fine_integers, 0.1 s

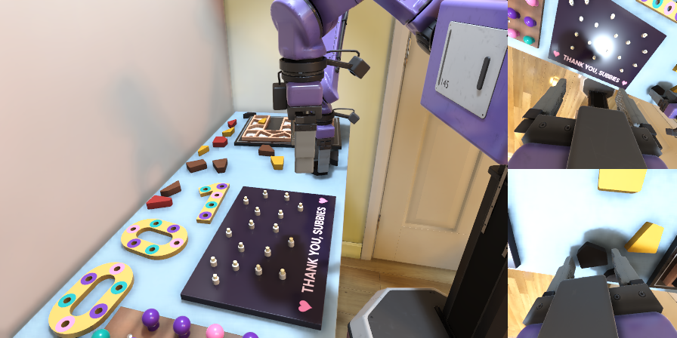R 379 -168 32, 0 0 -100, 16 -99 0, 70. L 460 167 233, 0 0 -100, 0 -100 0, 94. Base. Camera 505 656 473, 7 -87 -49, -100 -5 -6
37860,-16791,3211,-31282,-2509,4,7023,46049,16676,23328,31412,8,0,9400,0,0,0

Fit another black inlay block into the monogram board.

37972,-16794,2199,-31278,-2498,10,3023,46077,16679,23315,31408,13,-2,9400,6,1,-2
